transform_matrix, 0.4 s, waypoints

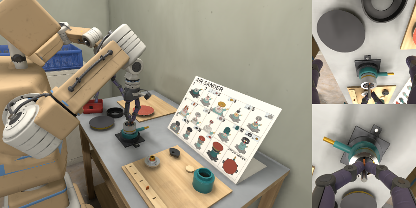R 397 -48 110, 0 0 -100, -91 -40 0, 0, tips 0 -7 146, 0 8 146. L 381 156 137, 0 -34 -94, 100 -1 0, 126, tips 0 75 146, 0 -74 147. Base. Camera 39 -721 524, 53 74 -41, 83 -56 5
right matrix: 0.404 -0.915 -0.004 0.397 -0.915 -0.404 0.000 -0.048 -0.002 0.004 -1.000 0.110; gripper: 0.000; thumb: 0.000 -0.007 0.146; index: 0.000 0.008 0.146
left matrix: 0.010 1.000 0.001 0.381 0.939 -0.009 -0.344 0.156 -0.344 0.004 -0.939 0.137; gripper: 0.126; thumb: 0.000 0.075 0.146; index: 0.000 -0.074 0.147
base: 0.000 0.000 0.000

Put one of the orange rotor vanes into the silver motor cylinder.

right matrix: 0.408 -0.913 0.002 0.397 -0.913 -0.408 0.005 -0.049 -0.004 -0.003 -1.000 0.100; gripper: 0.001; thumb: 0.000 -0.002 0.143; index: 0.000 0.000 0.143
left matrix: 0.010 1.000 0.001 0.381 0.939 -0.009 -0.344 0.155 -0.344 0.004 -0.939 0.136
